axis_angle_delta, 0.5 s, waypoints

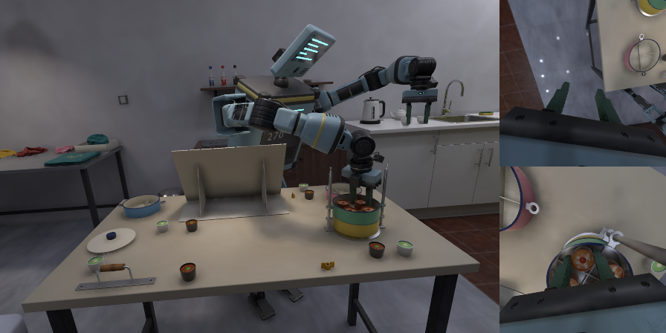R 596 -80 902, -2 14 -99, 99 14 0, 40. L 557 317 1128, 9 -10 -99, -79 -61 -1, 49. Base. Camera 1075 -820 1287, -81 51 -29, 55 83 -5

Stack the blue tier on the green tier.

right position: 0.0 0.0 1.0; rotation: -0.93 0.37 -0.05 0.1; gripper: 5.5
left position: 0.0 0.0 0.0
base: 0.0 0.0 0.0
